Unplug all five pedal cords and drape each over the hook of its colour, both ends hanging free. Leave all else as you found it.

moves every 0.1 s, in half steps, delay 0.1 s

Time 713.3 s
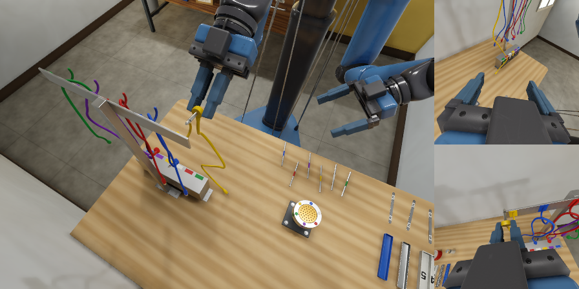C561 R488571303459556428413501550018e518599397 L564609329414550493491500600094e614632394

R449498515491510486500
R448500531492512484500
R449500535492514484500
R452502538490514483500
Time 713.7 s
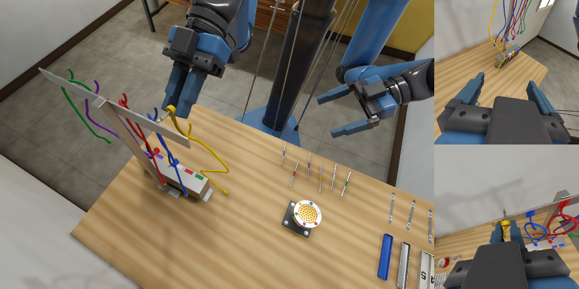C561 R477571306460556428418514556018e512599398 L564609329414550493491500600094e614632394

R459508544488514483500
R468518558484516482500
R474528574482518481500
R479542579482518479500
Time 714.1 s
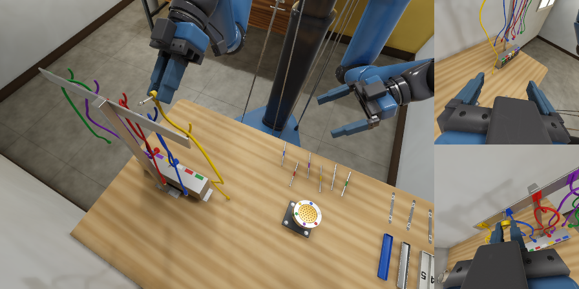C561 R469574317459553426428531562018e507605405 L564609329414550493491500600094e614632394

R479554579483518477500
R480564577483518477500
R481572574485518478500
R482578568485516476500
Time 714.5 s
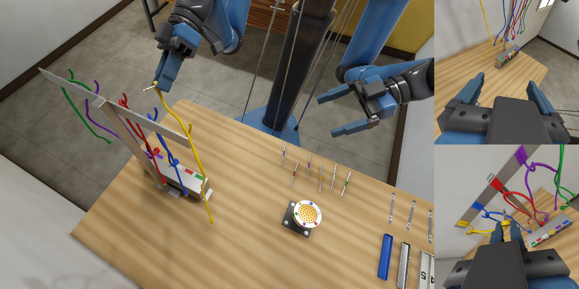C561 R465586334458550424444551565018e507618422 L564609329414550493491500600094e614632394

R484582560483516476500
R492592543486518474500
R500600525490518473500
R507602504492516473500
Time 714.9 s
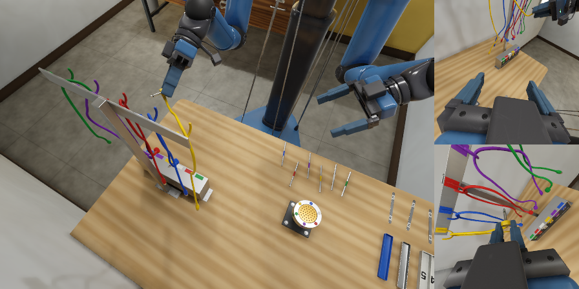C561 R462606346458549424464568564018e513628442 L564609329414550493491500600094e614632394

R514602485491516475500
R522598468495516478500
R529592455497512479500
R535580440499508485500
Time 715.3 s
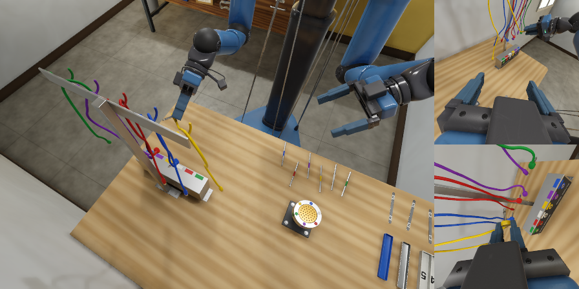C561 R466627341458552426485577562018e518631451 L564609329414550493491500600094e614632394

R540568427502506490500
R543560422506504493500
R543552422506502493500
R535542436
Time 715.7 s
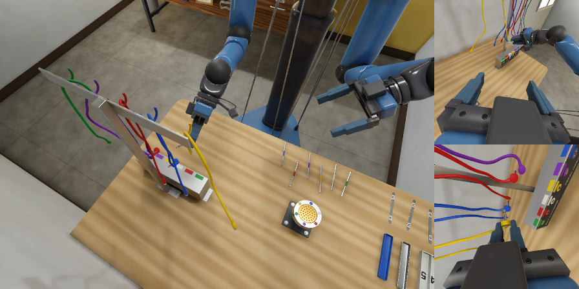C561 R475641325459556428494578563018e519630444 L564609329414550493491500600094e614632394

R525528455503500497500
R514514477
hold
hold
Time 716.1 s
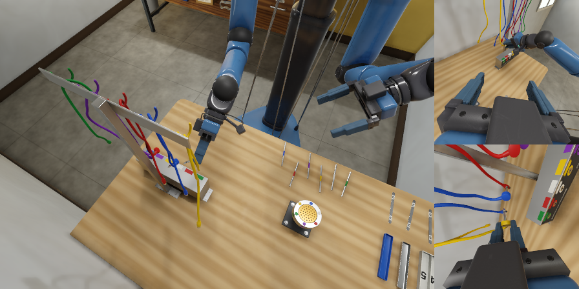C561 R479647317460557428496577564018e519627436 L564609329414550493491500600094e614632394

hold
R500500498
R502500499500500500540
R503500503500500500540
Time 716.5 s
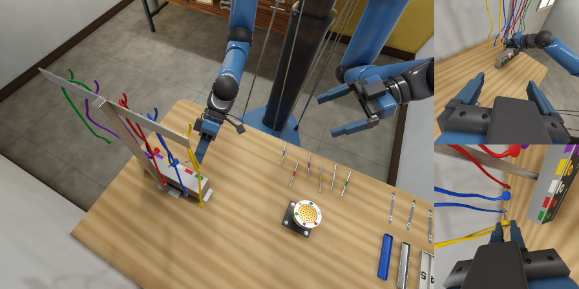C561 R479646317460557428496577564018e519627436 L564609329414550493491500600094e614632394

R503502507502500500540
R504500509502500500540
R511500521503496505540
R522504538506492510538
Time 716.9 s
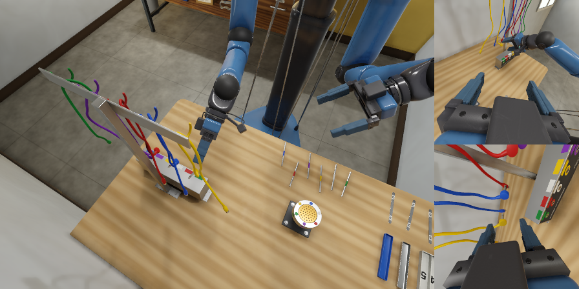C561 R480647319460558429495576564059e519628437 L564609329414550493491500600094e614632394

R530504556509488512500
R537502570511484515500
R543500580513482515500
R545498587514480518500
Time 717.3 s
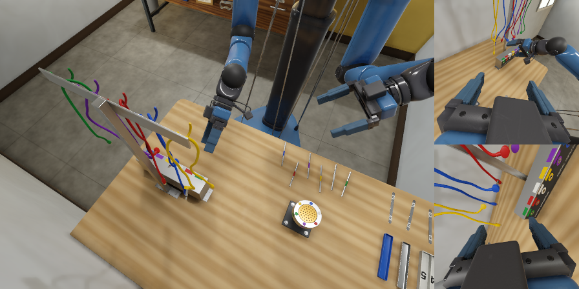C561 R488648332462559429481570569094e522631448 L564609329414550493491500600094e614632394

R541498579512482517500
R531498559511488513500
R518498535506492508500
R507500514
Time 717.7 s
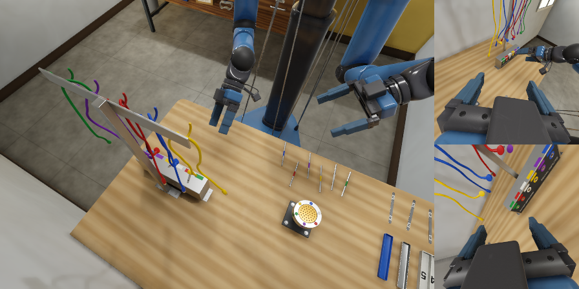C561 R496647347463561430466561571094e525633464 L564609330414550493491500600094e614632394

R501502502502500500500
hold
hold
hold
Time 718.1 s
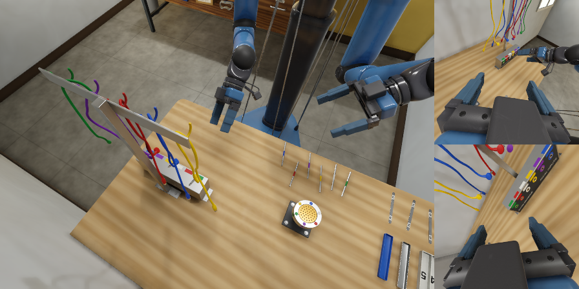C561 R496647348463562430465560572094e525633466 L564609329414550493491500600094e614632394

hold
hold
hold
hold
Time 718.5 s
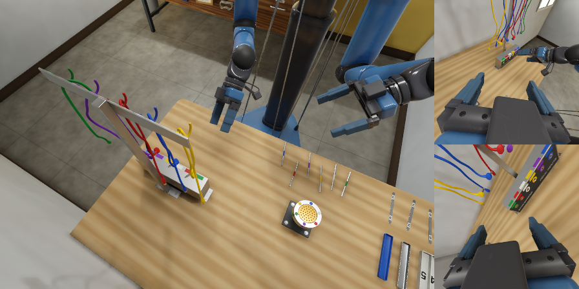C561 R496647348463562430465560572094e525633466 L564609329414550493491500600094e614632394

hold
hold
hold
hold
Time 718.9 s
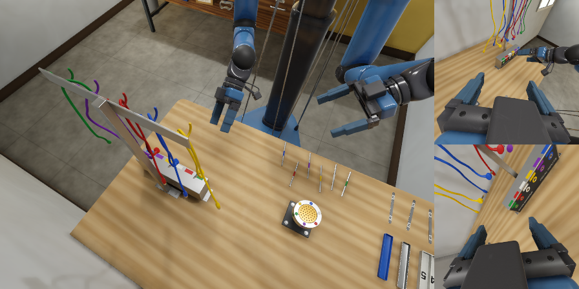C561 R496647348463562430465560572094e525633465 L564609329414550493491500600094e614632394

hold
hold
hold
hold
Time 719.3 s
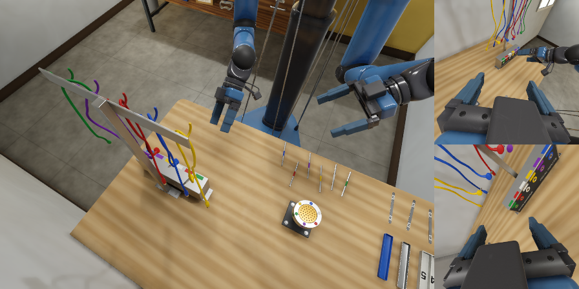C561 R496647348463562430465560572094e525633465 L564609329414550493491500600094e614632394

hold
hold
hold
hold
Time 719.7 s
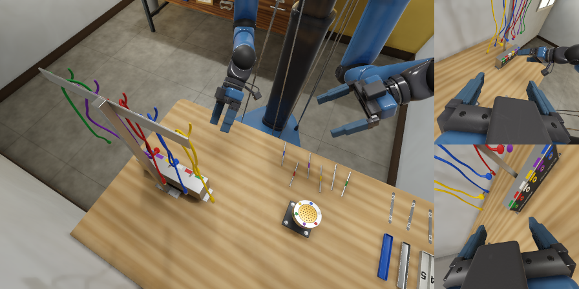C561 R496647348463562430465560572094e525633465 L564609329414550493491500600094e614632394

hold
hold
hold
hold
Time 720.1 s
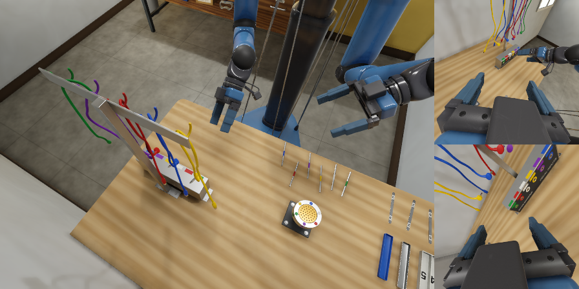C561 R496647348463562430465560572094e525633465 L564609329414550493491500600094e614632394

hold
hold
hold
hold
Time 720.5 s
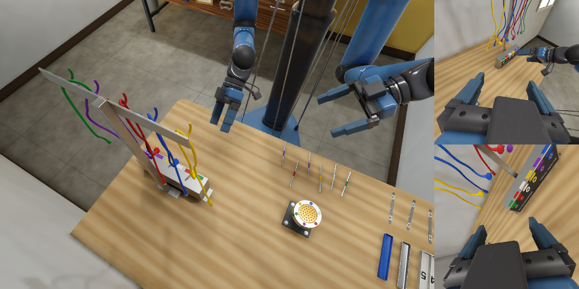C561 R496647348463562430465560572094e525633465 L564609329414550493491500600094e614632394

hold
hold
hold
hold
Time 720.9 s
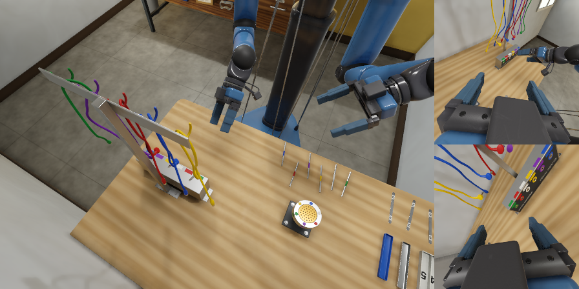C561 R496647348463562430465560572094e525633465 L564609329414550493491500600094e614632394

hold
hold
hold
hold
